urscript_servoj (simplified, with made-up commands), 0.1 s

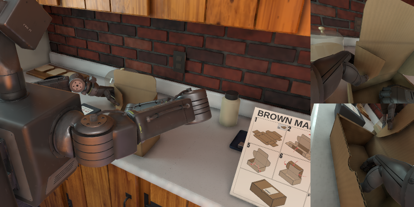R joints 89 31 -116 107 43 -42 65, 498 -30 915, 1 0 -100, 80 59 0, 46, tips 13 10 104, 18 68 105, 4 69 105, -11 69 102, -23 71 92. L joints 58 44 -64 98 70 -36 61, 584 60 1035, -4 -76 -64, -100 6 -1, 16, tips 12 -26 103, 18 -55 105, 4 -55 105, -11 -56 102, -24 -55 92. Torso joints 779. Base. Camera -331 -542 1589, 81 38 -46, 42 -91 0
right: servoj([1.5499, 0.5460, -2.0328, 1.8696, 0.7441, -0.7285, 1.1406])
right: rq_move(110)
right: set_thumb([0.013, 0.010, 0.104])
right: set_index([0.018, 0.068, 0.105])
right: set_middle([0.004, 0.069, 0.105])
right: set_ring([-0.011, 0.069, 0.102])
right: set_little([-0.023, 0.071, 0.092])
left: servoj([1.0165, 0.7683, -1.1252, 1.7044, 1.2231, -0.6229, 1.0589])
left: rq_move(203)
left: set_thumb([0.012, -0.026, 0.103])
left: set_index([0.018, -0.055, 0.105])
left: set_middle([0.004, -0.055, 0.105])
left: set_ring([-0.011, -0.056, 0.102])
left: set_little([-0.024, -0.055, 0.092])
set_torso([0.779])
set_base([0.000, 0.000, 0.0000])

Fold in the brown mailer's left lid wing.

right: servoj([1.5221, 0.5401, -2.0381, 1.8454, 0.7216, -0.7170, 1.1489])
right: set_thumb([0.016, 0.014, 0.104])
right: set_index([0.018, 0.072, 0.105])
right: set_middle([0.002, 0.072, 0.107])
right: set_little([-0.023, 0.070, 0.091])
left: servoj([1.0164, 0.7796, -1.1223, 1.7018, 1.2472, -0.6221, 1.0389])
left: rq_move(163)
left: set_thumb([0.013, -0.018, 0.103])
left: set_index([0.017, -0.060, 0.105])
left: set_middle([0.004, -0.059, 0.105])
left: set_ring([-0.010, -0.060, 0.102])
left: set_little([-0.022, -0.063, 0.092])
set_torso([0.778])
set_base([0.000, 0.000, 0.0005])
